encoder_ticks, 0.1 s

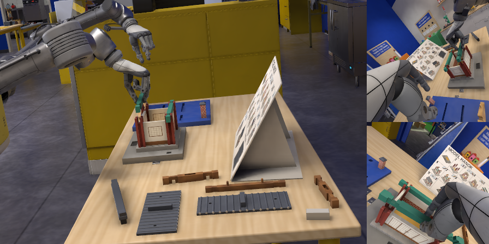R joints 107 35 -84 116 70 -87 110, 589 73 156, 1 0 -100, 100 -7 1, 1, tips 16 37 134, 18 60 135, 7 49 68, -11 47 60. L joints 64 97 -43 97 135 -62 -37, 598 424 239, 16 -23 -96, -56 78 -28, 22, tips 14 -24 134, 17 -78 135, 7 -47 80, -11 -43 71. Torso joints 526. Base. Camera 724 -1599 536, 0 96 -27, 99 -3 -11
3269,2442,1087,3363,2843,1062,3298,1,16,37,134,18,60,135,7,49,68,-11,47,60,2771,3149,1564,3156,3588,1346,1625,22,14,-24,134,17,-78,135,7,-47,80,-11,-43,71,526,0,0,2048

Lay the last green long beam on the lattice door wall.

3260,2425,1077,3361,2834,1054,3327,0,20,66,122,23,32,121,7,49,68,-11,47,60,2771,3149,1564,3157,3587,1347,1626,22,14,-24,134,16,-77,135,6,-47,80,-11,-43,70,526,0,0,2048
